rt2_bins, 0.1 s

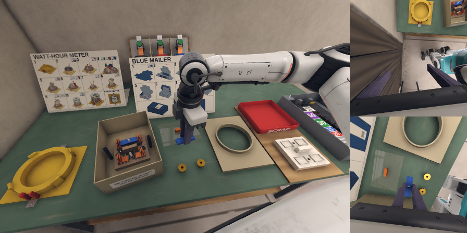R 405 -163 103, 1 1 -100, -100 -1 -1, 21. L 138 506 413, 0 0 -100, 0 -100 0, 128. Base. Head -20 44. Camera 147 -28 488, 68 -25 -69, -34 -94 0

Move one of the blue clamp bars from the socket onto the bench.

0 126 118 114 127 128 128 255 128 128 128 128 128 128 0 128 128 128 128 128
